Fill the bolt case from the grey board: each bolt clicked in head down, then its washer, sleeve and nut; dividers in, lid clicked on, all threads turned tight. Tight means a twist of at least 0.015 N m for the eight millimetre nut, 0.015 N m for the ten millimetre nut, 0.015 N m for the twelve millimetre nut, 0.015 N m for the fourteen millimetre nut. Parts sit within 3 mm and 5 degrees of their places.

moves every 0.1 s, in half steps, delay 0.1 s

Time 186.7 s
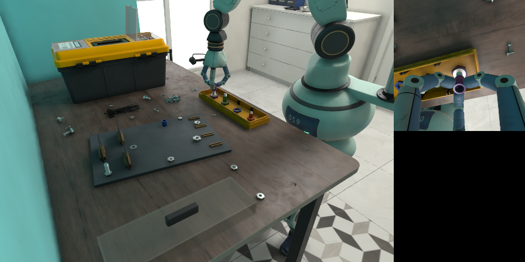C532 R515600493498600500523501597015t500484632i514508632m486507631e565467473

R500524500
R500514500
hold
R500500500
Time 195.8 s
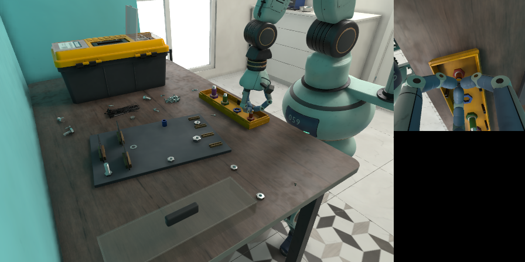C532 R544602446500600500403500522008t500487632i510505632m490505632e581462458

R500504500500586500500t500506496
R500504500500602500500
R500504500500604500500m505496496
R500504500499606501500
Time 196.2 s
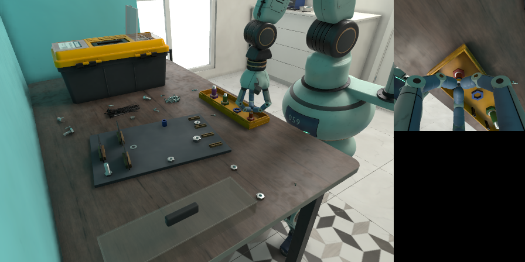C532 R544602446500600500425500567008t500487632i510505632m490505632e581462458

R500504500499606501500
R499504499500606500500
R499504499500606500500
R499504499501606501500
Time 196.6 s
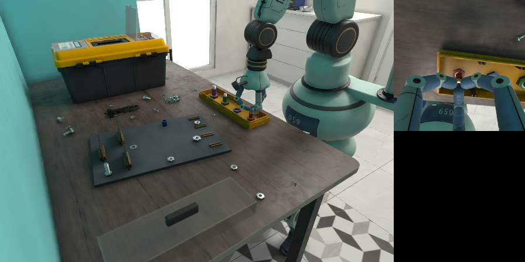C532 R545602446500600500494500600008t500487632i510505632m490505632e581462458

R499504499500604500500
R499504499500606500500
R499504499500598500500
R499504499500562500500
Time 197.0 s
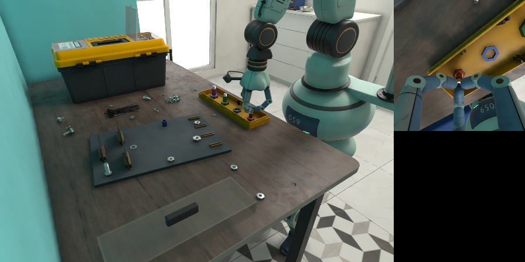C532 R545602446500600500573500568008t500487632i510505632m490505632e581462458

R499504499500524500500
hold
hold
R500500500
